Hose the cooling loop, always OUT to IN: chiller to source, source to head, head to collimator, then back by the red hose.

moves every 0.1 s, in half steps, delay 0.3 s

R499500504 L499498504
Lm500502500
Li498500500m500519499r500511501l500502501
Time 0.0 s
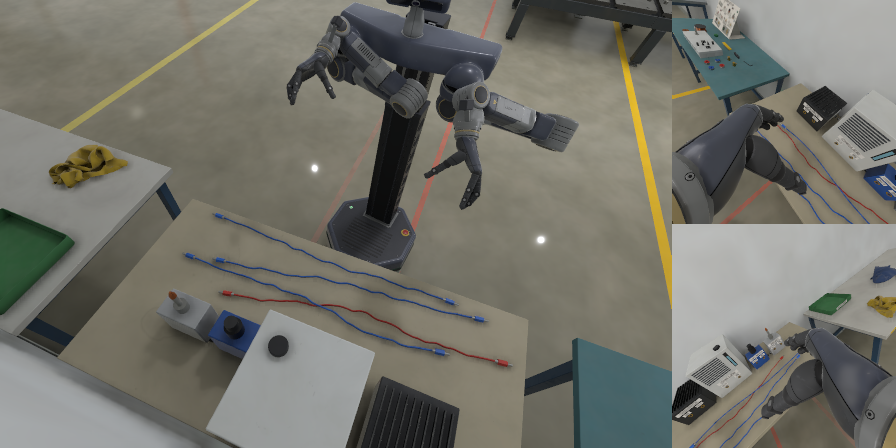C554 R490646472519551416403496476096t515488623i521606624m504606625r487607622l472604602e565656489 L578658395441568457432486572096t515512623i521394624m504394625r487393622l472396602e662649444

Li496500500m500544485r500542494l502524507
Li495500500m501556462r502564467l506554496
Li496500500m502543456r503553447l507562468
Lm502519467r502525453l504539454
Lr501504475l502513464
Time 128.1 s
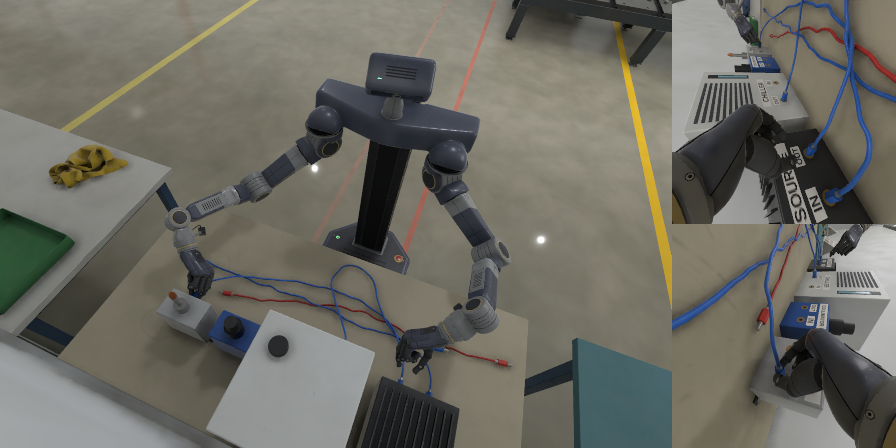C554 R402748360473567431593500464002t515535624i517560625m507543572r490540564l479539558e438731457 L559734305475572435593500464015t515475624i515431626m506457574r490460566l479461560e632724386

Rm500500497l500500498
Rm500500497r500500497l500500498
R500498500
R498496498m500500497r500501497l500501498
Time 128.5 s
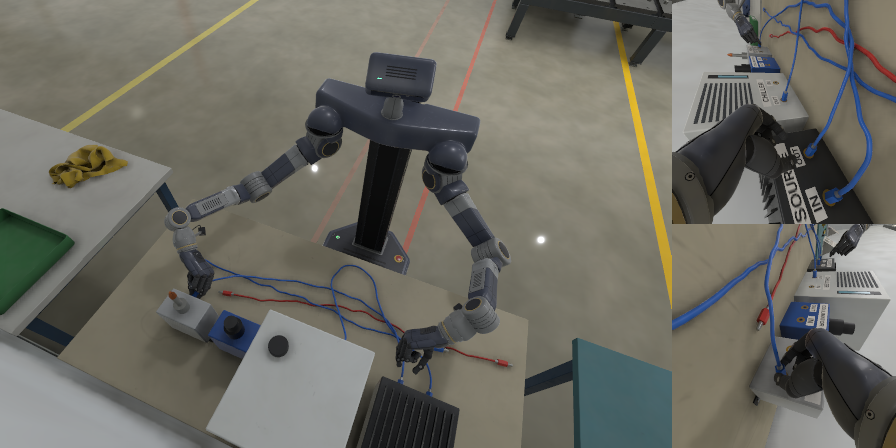C554 R402748360473567431593500464001t515536623i516559625m507544569r490540560l479539554e438731457 L559734305475572435593500464015t515475624i515431626m506457574r490460566l479461560e632724386

R495496493
R492496488m500500497l500501498
R491496486r499501499
R490496481
R488496481t503531485m500501498r499501499l500501499
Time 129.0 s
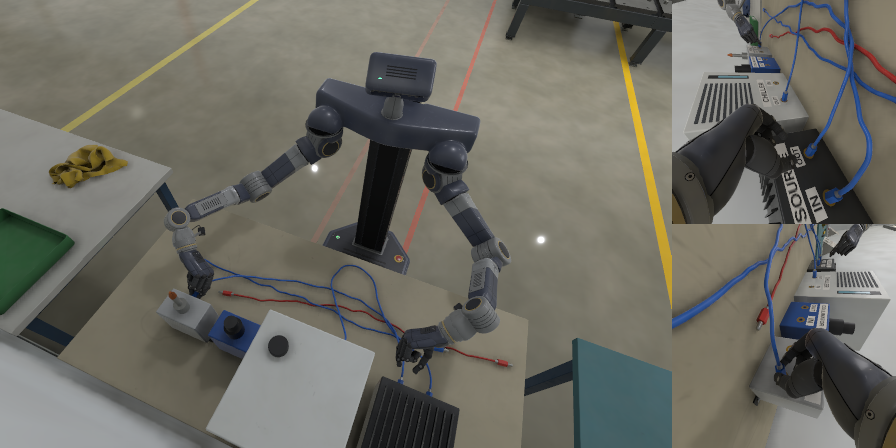C554 R402748359474568431593500464001t516536623i516560625m507544566r490541558l479540552e438729456 L559733306475572435593500463015t515475624i515431626m506457574r490460566l479461560e632724386

R488496481
hold
hold
hold
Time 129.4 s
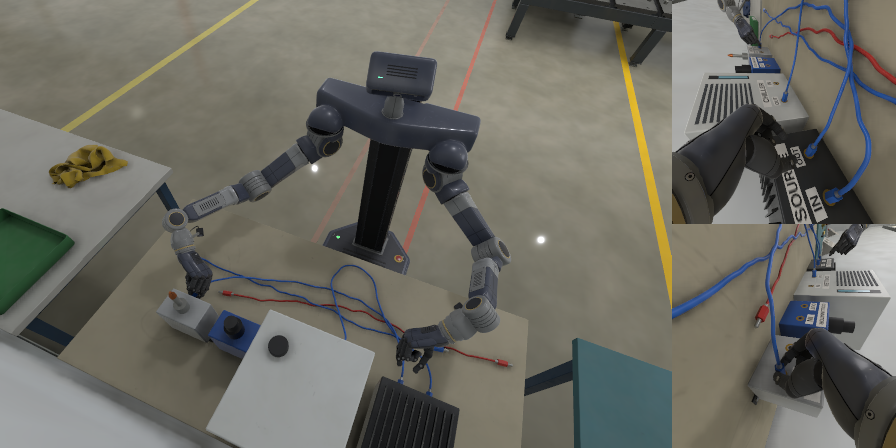C554 R401748358474568431594500465001t517536623i516560625m507544563r490542557l478541551e438727454 L559733306475572435593500463015t515475624i515431626m506457574r490460566l479461560e632723386

R497498493
R500500500
R503500505
R505498507
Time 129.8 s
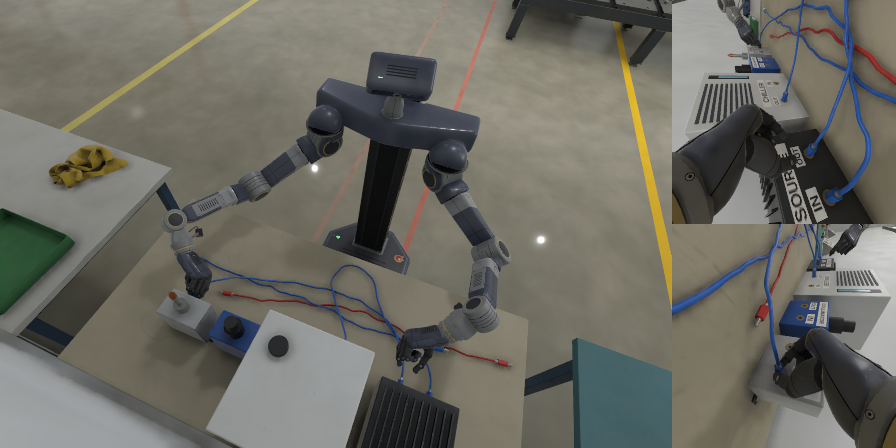C554 R401748358474568431593500464001t517536623i516560625m507545562r490542556l478542551e438728454 L559733306475572435593500463015t515475624i515431626m506457574r490460566l479461560e632723386

R505498507t504533484r500501499
hold
hold
R502498502t504526489i505474488 L503496507504496499500
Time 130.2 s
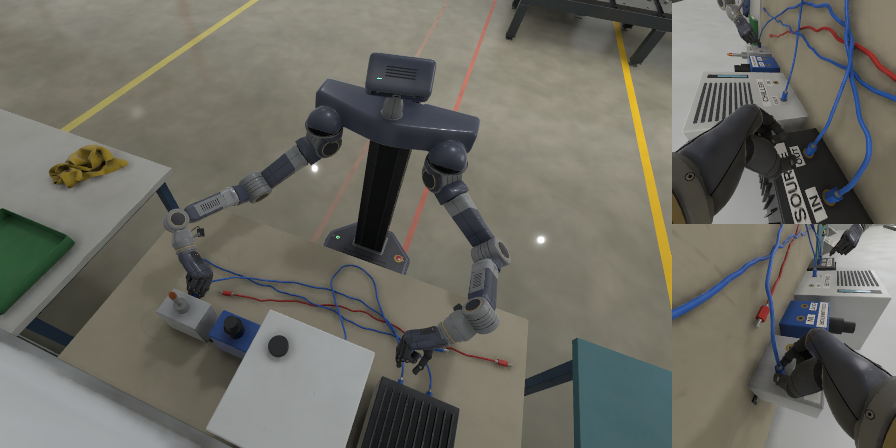C554 R401748358473567431593500464002t515535624i516559625m507545562r490542556l478542551e438730456 L559734305475572435593500464015t515475624i515431626m506457574r490460566l479461560e632723386

R500498500t501509497i501491497 L504496511509494498500
Rt500499500i500501500 L507494514511490498500
R500498500t500498500i500502500 L509494514511484498500
Rt500497500i500503500 L511492517513478497500
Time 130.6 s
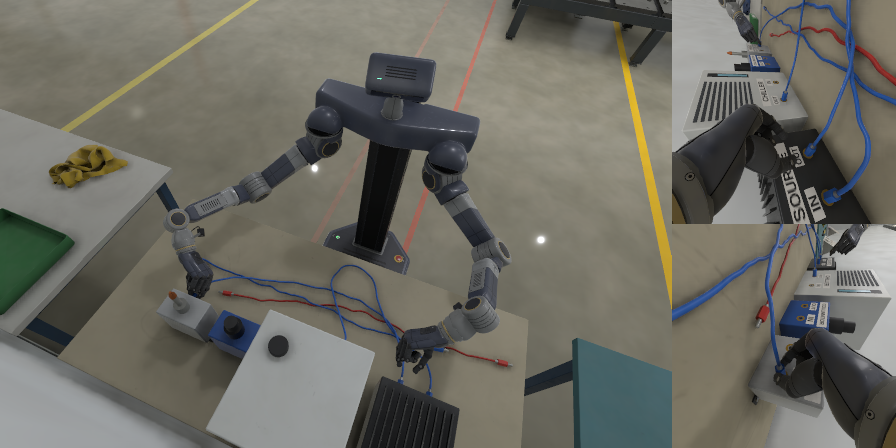C554 R401748358473567431593500464002t515535624i516560625m507545562r490543556l478542550e438730456 L560733306477574437594500466015t515475624i515431626m506457574r490460566l479461560e633723386

Rt500496500i500503500 L513490517513476499500e516484503
R503490505t500492500i500507500m500499505r500498504l501498502 L515488517510474500500e519484506
R504480509500502500500i500505500m500499504r500499503l501498505 L517488518508472500500
R506466518502506498500m499499509r500498507 L515486516508472500500
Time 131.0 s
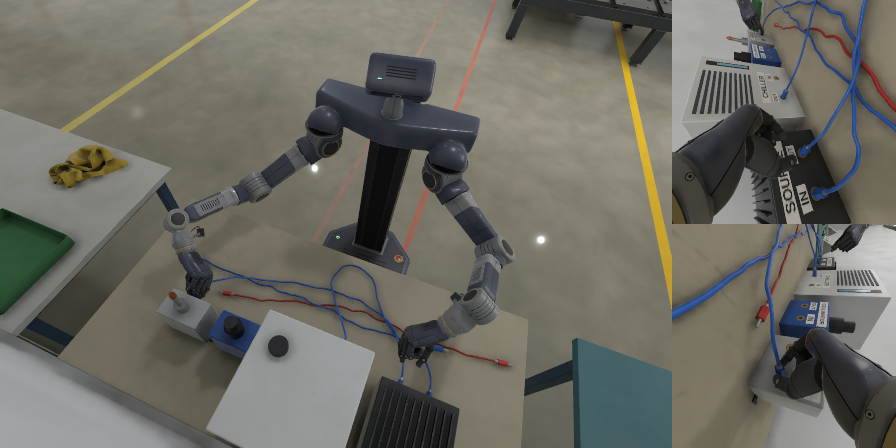C554 R401748358473567431593500464007t515532624i516563625m507545562r490543556l478542550e438730456 L562732310487580441598501481015t515475624i515431626m506457574r490460566l479461560e636721387

R507454526505512497500r500499504l500499506 L515488516508472500500
R507446534510518494500m499500506 L515490516506472499500
R506446540512524490500t500500501m500500502r500500502l500500504 L517490514506470499500
R504454540512530490500m500500502r500500502 L517492514506470501500
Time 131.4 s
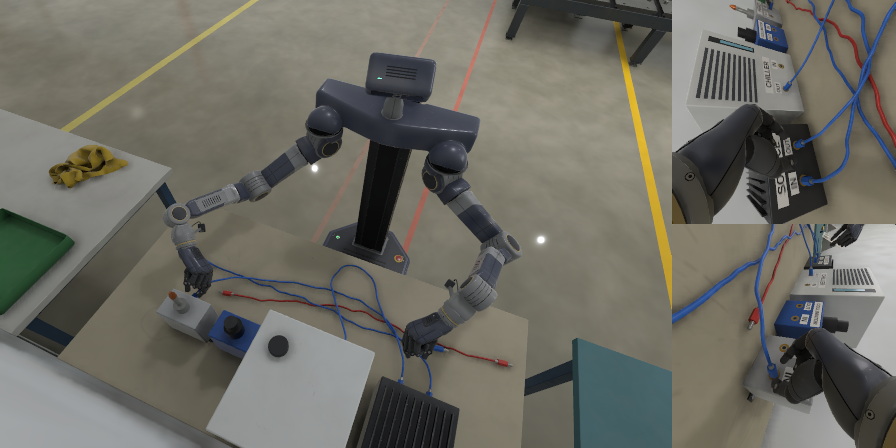C554 R402741362470569434591500459016t515525624i516568625m506543571r490540562l479539556e437730458 L566730313500584445600501502015t515475624i515431626m506457574r490460566l479461560e640718389

R500466539512532490500r500500502e490498527 L515494516506472501500
R498476536510530490500r500500502 L515496514504472501500
R496482536510530490500m500501501r500500502 L515498514504470501500e511486504
R495488534511532488500 L515500514504470501500
